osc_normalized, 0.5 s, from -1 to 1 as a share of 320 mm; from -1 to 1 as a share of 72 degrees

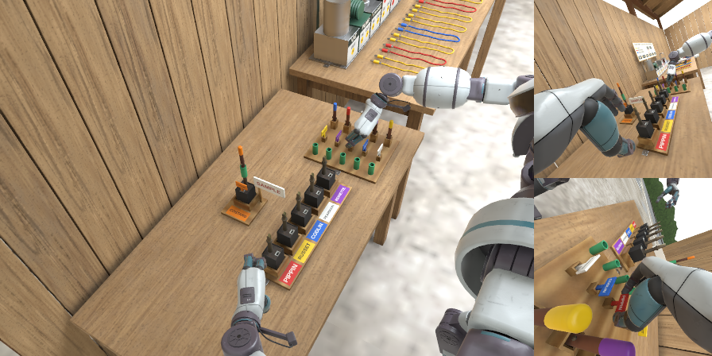R 660 -432 58, 47 3 -88, -6 100 0, 25, tips 21 25 153, 22 87 154, 9 54 91. L 540 319 215, 22 -52 -83, -59 60 -54, 68, tips 21 -14 153, 30 -102 155, 6 -102 155. Base. Camera 150 735 1242, 42 -52 -74, -82 -57 -7

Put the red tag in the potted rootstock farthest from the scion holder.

[-0.006, 0.019, 0.124, 0.000, 0.000, 0.000, 0.84, 0.001, 0.014, -0.002, 0.003, -0.010, -0.001, 0.000, 0.002, -0.018, 0.000, 0.000, 0.000, 0.000, 0.000, 0.000, -0.15, 0.000, 0.000, 0.000, 0.000, 0.000, 0.000, 0.000, 0.000, 0.000, 0.000, 0.000, 0.000]
